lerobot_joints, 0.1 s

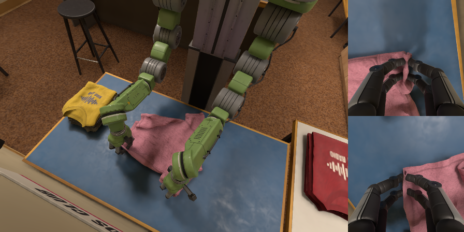R joints -1 4 42 61 132 130 -33, 562 -196 858, 7 -2 -100, -97 23 -7, 0, tips 19 -10 144, 18 6 143, -18 7 144, -18 -8 144. L joints -11 22 31 48 144 115 -54, 630 78 858, 13 -6 -99, 87 -47 14, 0, tips 18 9 144, 18 -7 144, -18 -10 145, -18 6 143. Torso joints 723. Base. Camera 763 94 1615, -51 -17 -85, -40 91 6
{"right_j1.pos": -0.7, "right_j2.pos": 4.3, "right_j3.pos": 42.3, "right_j4.pos": 61.1, "right_j5.pos": 132.0, "right_j6.pos": 129.9, "right_j7.pos": -33.1, "right_grip.pos": 0, "right_thumb_x.pos": 18.8, "right_thumb_y.pos": -9.6, "right_thumb_z.pos": 144.4, "right_index_x.pos": 18.4, "right_index_y.pos": 5.8, "right_index_z.pos": 143.3, "right_middle_x.pos": -18.4, "right_middle_y.pos": 7.3, "right_middle_z.pos": 143.9, "right_ring_x.pos": -18.4, "right_ring_y.pos": -7.5, "right_ring_z.pos": 143.7, "left_j1.pos": -11.4, "left_j2.pos": 22.1, "left_j3.pos": 31.4, "left_j4.pos": 48.1, "left_j5.pos": 144.1, "left_j6.pos": 114.7, "left_j7.pos": -54.4, "left_grip.pos": 0, "left_thumb_x.pos": 18.0, "left_thumb_y.pos": 8.8, "left_thumb_z.pos": 144.1, "left_index_x.pos": 18.4, "left_index_y.pos": -7.4, "left_index_z.pos": 143.6, "left_middle_x.pos": -18.4, "left_middle_y.pos": -9.8, "left_middle_z.pos": 144.7, "left_ring_x.pos": -18.4, "left_ring_y.pos": 6.4, "left_ring_z.pos": 143.5, "t1.pos": 722.7, "forward.pos": 0.0, "left.pos": 0.0, "turn_left.pos": 0.0}

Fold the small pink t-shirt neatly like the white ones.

{"right_j1.pos": -0.5, "right_j2.pos": 6.1, "right_j3.pos": 40.8, "right_j4.pos": 60.7, "right_j5.pos": 134.3, "right_j6.pos": 126.4, "right_j7.pos": -35.1, "right_grip.pos": 0, "right_thumb_x.pos": 18.7, "right_thumb_y.pos": 10.8, "right_thumb_z.pos": 132.8, "right_index_x.pos": 18.4, "right_index_y.pos": -23.1, "right_index_z.pos": 125.2, "right_middle_x.pos": -18.4, "right_middle_y.pos": -22.1, "right_middle_z.pos": 125.3, "right_ring_x.pos": -18.4, "right_ring_y.pos": 22.4, "right_ring_z.pos": 124.7, "left_j1.pos": -11.2, "left_j2.pos": 22.6, "left_j3.pos": 31.0, "left_j4.pos": 48.0, "left_j5.pos": 144.6, "left_j6.pos": 114.3, "left_j7.pos": -53.4, "left_grip.pos": 0, "left_thumb_x.pos": 18.2, "left_thumb_y.pos": -12.1, "left_thumb_z.pos": 132.2, "left_index_x.pos": 18.4, "left_index_y.pos": 22.7, "left_index_z.pos": 124.7, "left_middle_x.pos": -18.4, "left_middle_y.pos": 22.8, "left_middle_z.pos": 124.9, "left_ring_x.pos": -18.4, "left_ring_y.pos": -21.5, "left_ring_z.pos": 125.7, "t1.pos": 722.7, "forward.pos": -0.1, "left.pos": 0.0, "turn_left.pos": 0.0}
